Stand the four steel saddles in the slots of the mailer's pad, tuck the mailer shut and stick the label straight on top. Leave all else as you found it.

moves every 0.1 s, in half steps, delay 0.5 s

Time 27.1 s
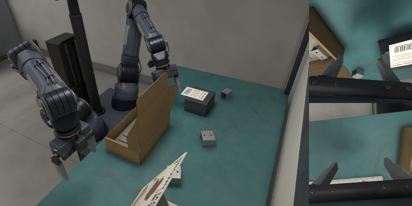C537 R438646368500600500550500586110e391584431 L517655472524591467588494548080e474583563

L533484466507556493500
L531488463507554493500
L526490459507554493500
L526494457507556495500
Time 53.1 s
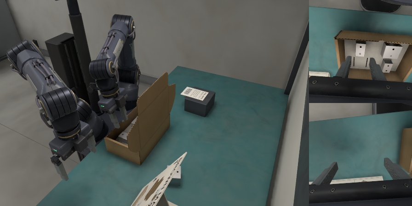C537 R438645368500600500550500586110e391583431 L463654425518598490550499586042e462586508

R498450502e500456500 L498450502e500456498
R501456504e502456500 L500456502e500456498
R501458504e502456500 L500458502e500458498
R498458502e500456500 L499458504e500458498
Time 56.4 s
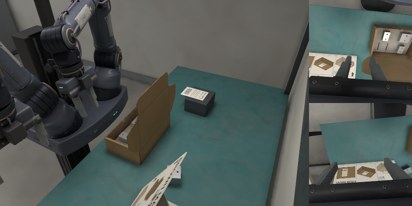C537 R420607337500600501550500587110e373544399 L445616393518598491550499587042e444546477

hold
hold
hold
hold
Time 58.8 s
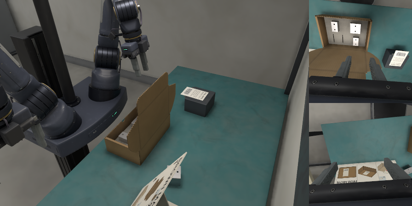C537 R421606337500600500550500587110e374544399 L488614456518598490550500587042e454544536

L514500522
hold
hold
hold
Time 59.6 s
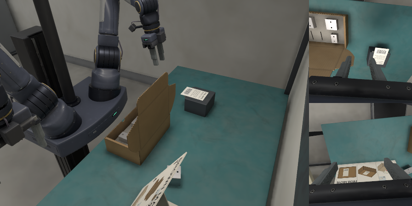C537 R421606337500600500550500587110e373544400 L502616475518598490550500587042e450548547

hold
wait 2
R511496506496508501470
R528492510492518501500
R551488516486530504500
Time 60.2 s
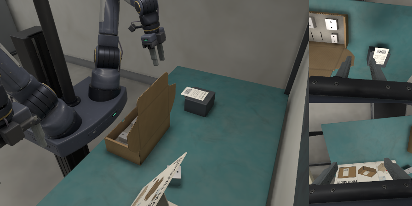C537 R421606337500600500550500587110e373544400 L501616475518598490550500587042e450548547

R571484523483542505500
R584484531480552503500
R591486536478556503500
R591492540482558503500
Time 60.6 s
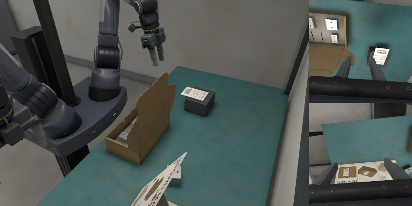C537 R422606338499600499553502585110e373544399 L501616475518598490550499587042e450548547

R590498544486558498500
R591506550488562498500
R592510554488562498500
R592516554491562495500
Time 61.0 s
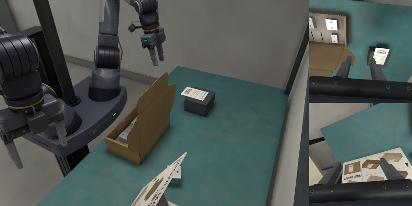C537 R437603343494599487576513563080e379544396 L501616475518598490550499587042e450548547

R590520555493562495500
R585528553495562495500 L498498502
R583532554495560495500
R583538554497562494500
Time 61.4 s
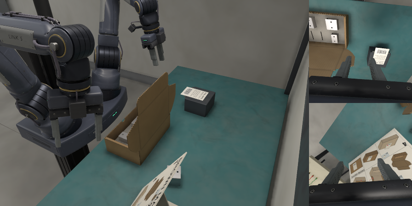C537 R454603350488597481593518531080e390545394 L501616475518598490550499587042e450548547

R581544550497560496500
R580552546497562496500
R574558543497560496500
R571564539497562494500
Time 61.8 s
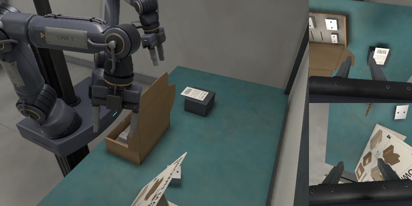C537 R475608363481597483597516481080e413548394 L501616475518598490550499587042e450548547

R568570534497562496500
R563576526495562497500
R556584519495560497500
R549588514493560497500
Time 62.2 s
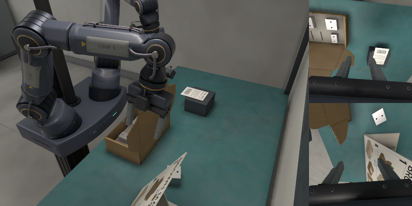C537 R492618373477597490580513442080e431556397 L501616475518598490550500587042e450548547

R541588506491560497500
R534590499489558496500
R529586493489554496500
R519564493491540497500
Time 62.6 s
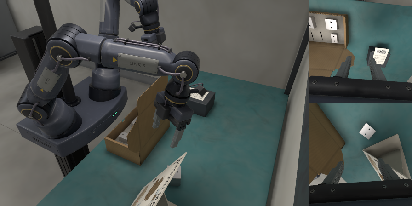C537 R506633379476597498547510413080e446566399 L501616475518598490550500587042e450548547

R511542494493526497500
R504518497497512496500
hold
hold
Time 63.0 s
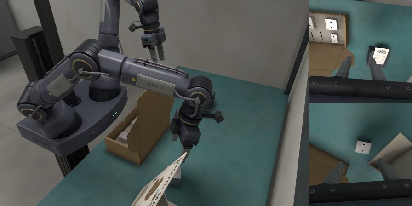C537 R515652380478597502508504400080e455577400 L501616475518598490550500587042e450548547

hold
hold
R498498498
hold
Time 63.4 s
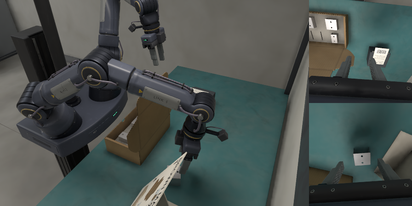C537 R517660380479598502491500400080e457580400 L501616475518598490550500587042e450548547

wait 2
R490510500
R480524499
R469540497
R467550497500502500500
R471554498
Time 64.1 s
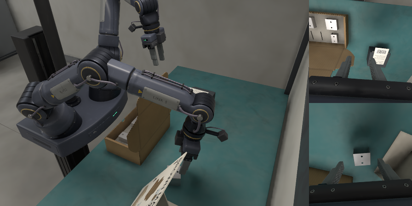C537 R518660379479598502491500400080e457580400 L501616475518598490550500587042e450548547

R480550499
R490536500
R496522499e509510509
hold
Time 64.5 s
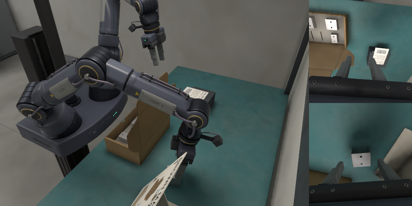C537 R513667379479598502491500400080e456578399 L501616475518598490550500587042e450548547

hold
R498498500
R498498500500500500460
R498498500500500500460
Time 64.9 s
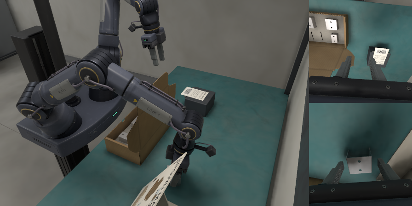C537 R510676379479598503490501400080e457580399 L501616475518598490550500587042e450548547

R498498500500500500460
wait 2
R498500500500500500460
R498500500500500500460
R498500500500500500490
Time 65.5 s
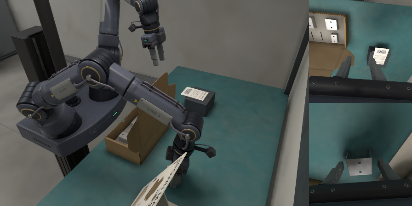C537 R510676379479598502490500400079e458580400 L501616475518598490550500587042e450548547

R496492503500500500490
R491482508500500500490
R486462514
R481442521500498498500e478456526
R477428518500492498500e471448533
R473424510499484496500e463448522
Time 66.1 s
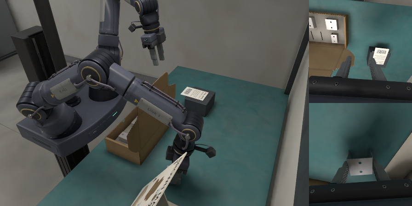C537 R510676379479598502490500400054e458580400 L501616475518598490550500587042e450548547

R473428498497476494500e457450507
R473434486497468494500
R474438478499462492500
R474436476499460492500
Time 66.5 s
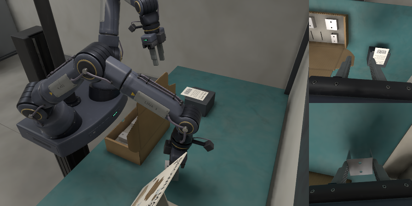C537 R508667382480598502492500400054e453571404 L501616475518598490550500587042e450548547

R472436476499462492500
R470436476497462492500
R468438475497462492500
R464436475497460494500
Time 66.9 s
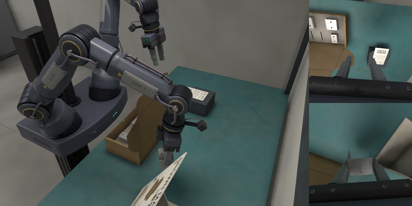C537 R503653381484599497511499401054e443561404 L501616475518598490550500587042e450548547

R459438474497460494500
R459438474495462495500
R455438475495462497500
R452440477495460497500
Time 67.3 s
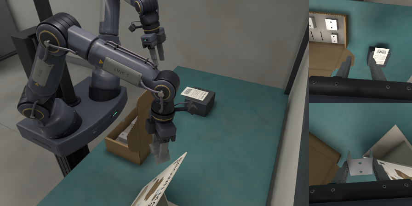C537 R497640376492599492538496408054e430553402 L501616475518598490550500587042e450548547

R446444476496460499500
R442448477496462499500
R438452480496460499500
R434456482496460499500
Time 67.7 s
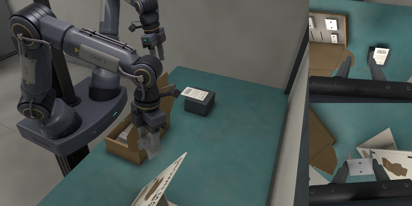C537 R489627370499599488562491422054e417547400 L501616475518598490550500587042e450548547

R433464488496460501500
R431478497496462501500
R433496509496462501500
R432508515496460503500
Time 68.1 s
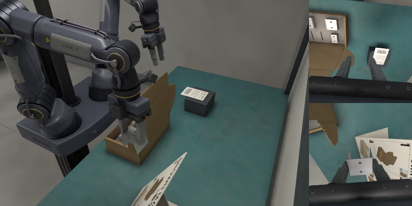C537 R478616365504599485581488443054e401544398 L501616475518598490550500587042e450548547

R435518523496460503500
R444526529496462503500
R460536541496460503500
R482544551496460503500
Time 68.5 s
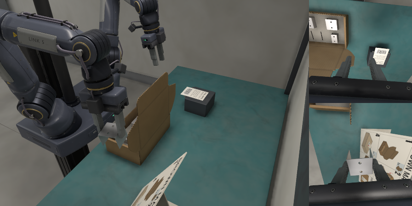C537 R465611363509598484594486469054e384543398 L501616475518598490550500587042e450548547

R497554559496460503500
R508558564496462503500
R515558567496462503500
R523554567496460503500
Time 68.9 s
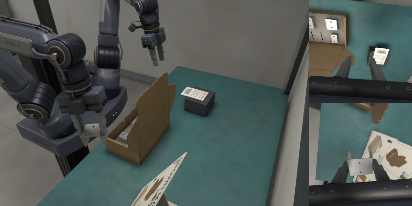C537 R453615368512598484599487497054e370545399 L501616475518598490550500587042e450548547

R531554568496460503500
R537552567496460503500
R541550568496460503500
R543548568496460503500
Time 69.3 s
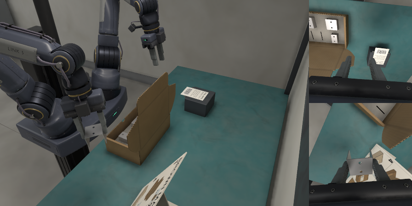C537 R453627380514598485596490526054e371545399 L501616475518598490550500587042e450548547

R547546565496460503500
R549544565496460503500
R551542565496460503500
R548538561496464503500
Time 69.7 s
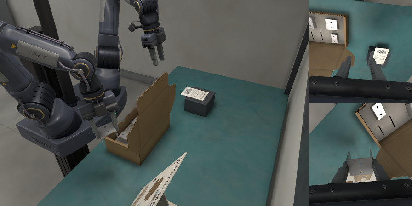C537 R459638394516598487585493552054e383543399 L501616475518598490550500587042e450548547

R540532550496470503500
R528522536496478501500
R516512522498486500500
hold
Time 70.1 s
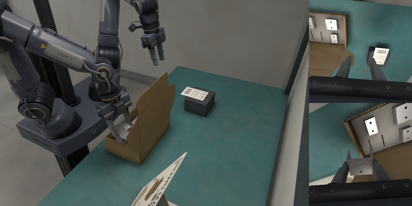C537 R469648408517598488567497574054e401543402 L501616475518598490550500587042e450548547

hold
hold
hold
R501506496
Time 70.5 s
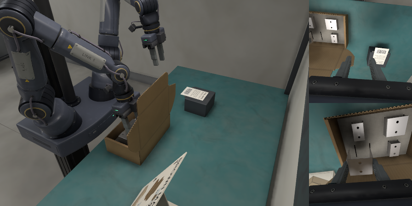C537 R477654417518598489551501586054e412545405 L502616475518598490550500587042e450548547

R505518493
R509532491
R511542490500500498500
R509548491
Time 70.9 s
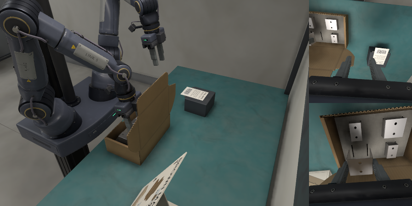C537 R478655418518598489550500587054e412545405 L501616475518598490550500587042e450548547

R505544493
R501532496
R498518498
R498508500
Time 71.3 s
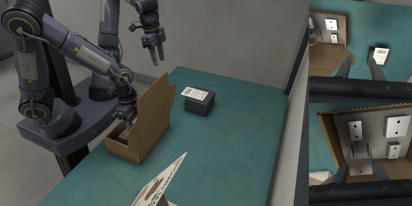C537 R480659416517598489550501587054e418546406 L501616475518598490550500587042e450548547

hold
hold
hold
R498500500
